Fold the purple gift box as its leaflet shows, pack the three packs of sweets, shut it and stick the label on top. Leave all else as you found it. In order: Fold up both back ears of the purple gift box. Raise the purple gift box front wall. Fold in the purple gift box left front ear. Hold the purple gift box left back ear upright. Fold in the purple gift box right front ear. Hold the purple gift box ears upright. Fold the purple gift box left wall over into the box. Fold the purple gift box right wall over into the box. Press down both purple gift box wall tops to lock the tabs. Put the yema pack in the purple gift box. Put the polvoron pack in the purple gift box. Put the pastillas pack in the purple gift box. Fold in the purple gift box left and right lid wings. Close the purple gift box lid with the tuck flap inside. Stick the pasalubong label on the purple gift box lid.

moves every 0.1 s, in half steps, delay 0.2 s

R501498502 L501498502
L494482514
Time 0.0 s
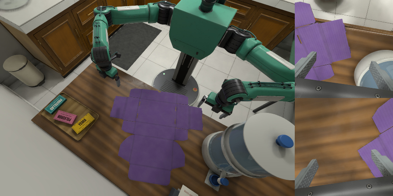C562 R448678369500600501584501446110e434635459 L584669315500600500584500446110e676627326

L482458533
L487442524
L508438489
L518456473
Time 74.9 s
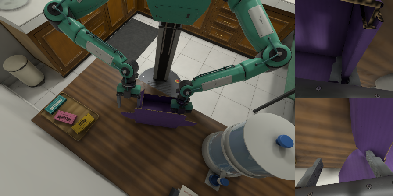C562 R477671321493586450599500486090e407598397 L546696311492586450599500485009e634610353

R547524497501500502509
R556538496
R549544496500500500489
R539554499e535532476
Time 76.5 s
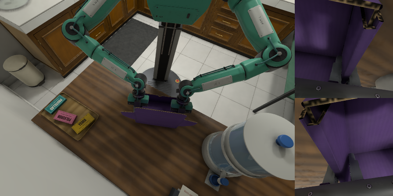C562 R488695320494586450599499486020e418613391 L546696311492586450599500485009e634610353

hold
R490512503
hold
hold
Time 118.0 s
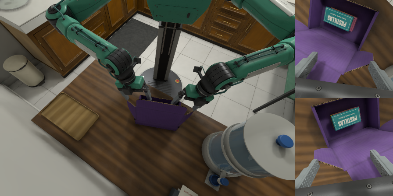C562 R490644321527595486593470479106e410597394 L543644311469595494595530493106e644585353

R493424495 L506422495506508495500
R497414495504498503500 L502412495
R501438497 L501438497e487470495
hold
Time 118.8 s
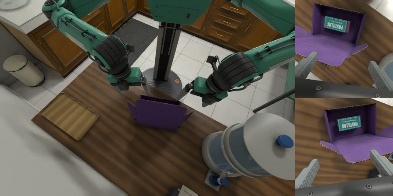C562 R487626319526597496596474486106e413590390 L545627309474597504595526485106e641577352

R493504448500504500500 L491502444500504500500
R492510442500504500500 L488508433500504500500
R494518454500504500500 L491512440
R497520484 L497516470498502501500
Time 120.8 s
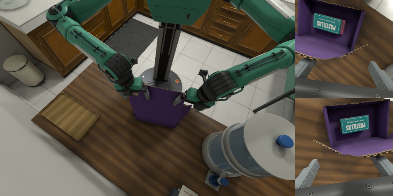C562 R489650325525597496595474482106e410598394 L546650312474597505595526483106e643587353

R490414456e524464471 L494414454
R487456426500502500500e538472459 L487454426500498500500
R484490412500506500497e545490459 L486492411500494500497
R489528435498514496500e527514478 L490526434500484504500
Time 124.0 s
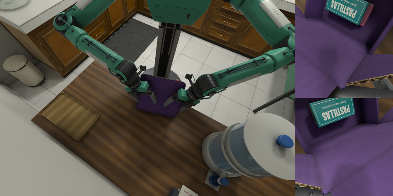C562 R500665329541588476584453472100e405610403 L537666320453588492588547497099e648598356

R459448511501500502500e476466518 L511466495
R451450513500498504479 L513466494
R436450520500496509500 L513468494
R424452527501496511473 L513468496
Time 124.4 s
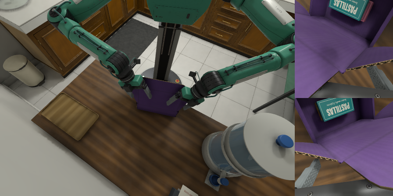C562 R491654331541588476584454472097e400603407 L539660319453588492588547497099e651595357

R417458535502496513500 L513466496500502500500
R416464542501494515489 L513460494499504498500
R431476555498496519500 L514458493500506496500e498474496
R451492570496498520500 L515454495500508496500
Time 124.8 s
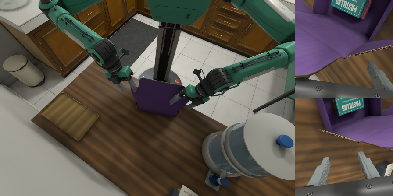C562 R476645337534591477588461475050e392597418 L542653317453588492588547496099e653592358

R475512587492502521500 L517450494500512496500
R496526597492504524496e481492544 L517444494499514494500
R515536591492502524500 L517440494498518492500
R529546575492502521500 L514440493499518489500
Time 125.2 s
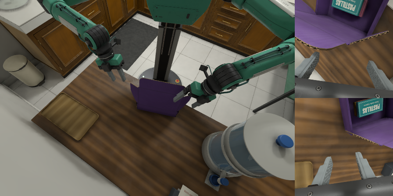C562 R467645352521594473593473477044e386594430 L545643315456589496589544490099e654586358

R548558546493502519500 L509444496499518489500
R563568521495502518500 L503444496497518488504
R575572504495500518500 L496448500494518487500e474460488
R581574497495500518500 L490450503492516488500
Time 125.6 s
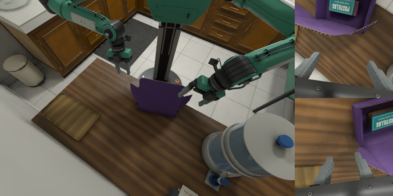C562 R474656365506594468596486476044e390600423 L547631314462592500590537478099e651580356

R582574496495500518500e583564400 L487450506491514486500
R579570498496502515500e583558414 L486452509492514488500
R550544498496500511500 L490468507496510491500
R521516501497500504500 L495486504498504496503
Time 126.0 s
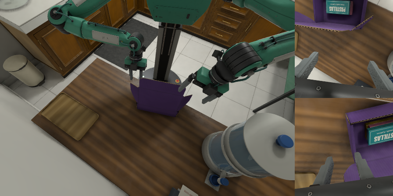C562 R490671363494593465597497476044e406614404 L545621314471596499590527465103e645572354

hold
hold
hold
hold
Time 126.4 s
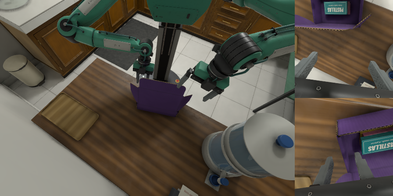C562 R494675363491593463597500476044e409616401 L544618315473596498589524462106e644570354

R497516495
R496534491500498500497
R495544489
R497542488500498500500
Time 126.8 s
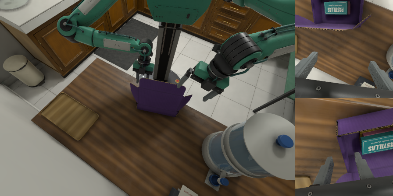C562 R494678362491593464597500476042e409617402 L544618315473596498589525462106e644571354

R499542489500498500500
R499538489
R499522494500498500500
hold
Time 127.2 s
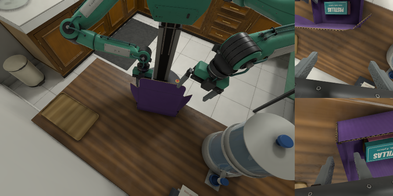C562 R493688359492593464597500477041e410621403 L544618315473596498589525462106e644571354

hold
R501498502498500501460
hold
hold
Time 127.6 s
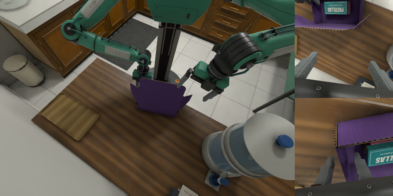C562 R493689359492593464597500478040e410621403 L544618315473596498589525462106e644571354

hold
R497498499 L499500503
R488498484e493488499 L493500508
R475498467e490480498 L483502515500498500500
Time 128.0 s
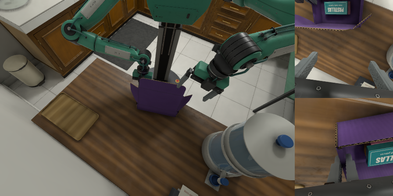C562 R493689359491593463598500478009e410621403 L544618315473596498589525462106e644571354

R467498458 L477502518
R465498459 L477502518
R465498459 L477502518500498500500
R467498458 L480502518
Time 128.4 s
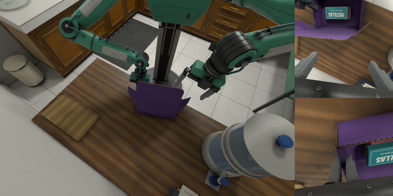C562 R488689352492593464598500478009e408617404 L540619317473596498590525463106e642571353

R466498456 L480502518
R468498462500502500531 L479502517
R480498476 L485500511500498500500
hold
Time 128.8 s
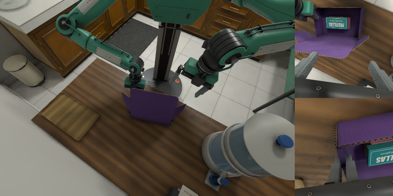C562 R481689343492593464598500478010e406615405 L536620320473596498590524464106e639571351

R501498502498500501500
R503492505e500492496
R505466515
R507436523
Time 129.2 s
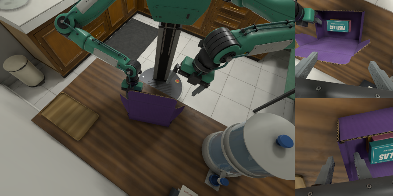C562 R479689341492593464597500478040e405615405 L534620321473596498590524465106e638571351

R507420528502500499500
R508412525505498496511 L502498504
R506408517507496492500e483450502
R504402509508494489511
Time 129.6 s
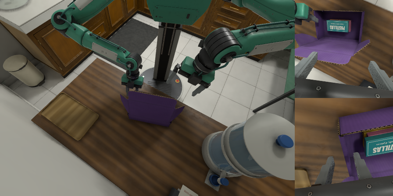C562 R480676345493593464598499478041e402609406 L534620321473596498590524465106e638571351

R503398505510494489500
R502398504512494488509
R503398501512494488500
R502398495514492487517
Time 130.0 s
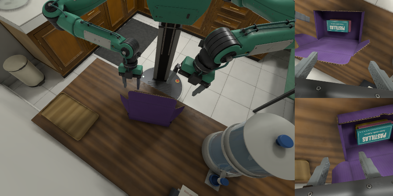C562 R481656347501595470598493482069e398598408 L535620321473596498590524465106e638571351

R499404479513490485500
R496410464512490483518e504464489 L501500502
R495412452511488481500e506470486 L501510502
R494418450509488482500e511476481 L501520502
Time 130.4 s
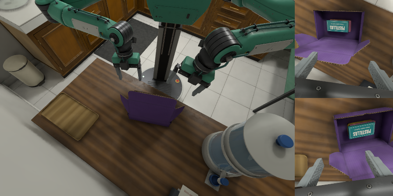C562 R480636344512597479598485487097e397590407 L535620321473596498590524465106e638571351

R496450469506492488500e512490483 L502516504
R499480489e506494490
hold
hold
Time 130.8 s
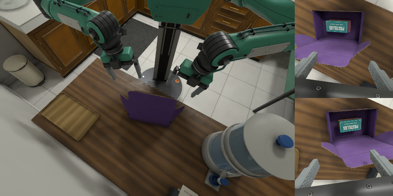C562 R479623336524596486597475492105e399587405 L534623321473596498590525465106e638572351

hold
hold
R502508490506506499503 L505508493506494499500
R502514481513512496500 L506514486513486498500
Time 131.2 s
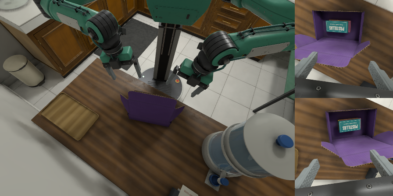C562 R479623336523596486597475492105e399587405 L534623321473596498590524465106e638572351

R501518475516514497500 L507518481516480497500
R500518471516512497500 L505518478516482497500e480508492
R497518461510508497500 L499518465511488499500e476506492
R492518455 L494516454e468508489
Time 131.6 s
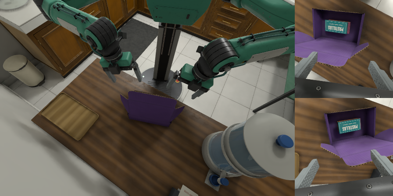C562 R479626331525597494595474481108e402588401 L535627317475597505594526478106e636574350

R494522469 L494518469e479516492
R499518494 L499518494
R504518513 L503520512
R505512520 L505514520
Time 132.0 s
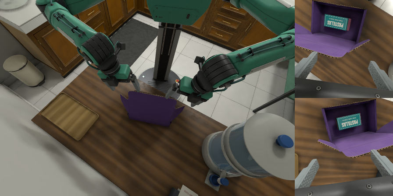C562 R478630324526597496594474479108e405590398 L534630311474596506595526481106e633576349

R506512526 L507514528
R507516532 L509518533499500498500
R508524536 L509526538
R509532538 L510534540
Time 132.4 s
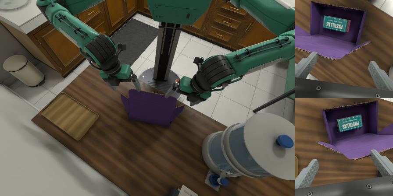C562 R479632329526596495594473480108e403591401 L535632315473596505594527480106e636577350

R508544536 L509546538
R507552532 L508556531
R506560526 L508562525e504520500
R505558520e500516504 L505560520e497520499
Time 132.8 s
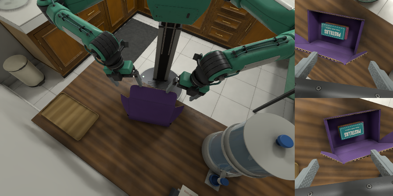C562 R481638336527596495594473480108e400595404 L537638323473596505594527480106e640581351

R503558512e502522504 L503560512e495524498
R501548506e504522500 L503550505
R503502510 L504506509
R502452514 L505456515
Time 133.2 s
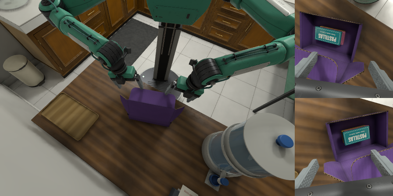C562 R481651339526596495594474480108e400599406 L537651325474596506594527480106e640586351

R503420510 L503422512
R503416501 L501418502
R498422483 L497422484e489464496
R495434471 L495434471e482464495
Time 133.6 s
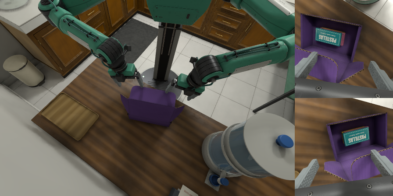C562 R481642341525597495594474480108e399594406 L538642327474597505594526480106e641580352

R496460478e509482482 L496460478e487478495
R499486494
hold
hold
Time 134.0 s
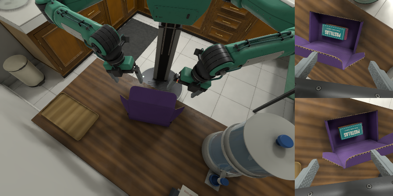C562 R480631336525597495594474479108e400590403 L537631323475597505595526480106e639575351

hold
hold
R492506460 L494506459
R485514423499502498496 L486514425501498502497
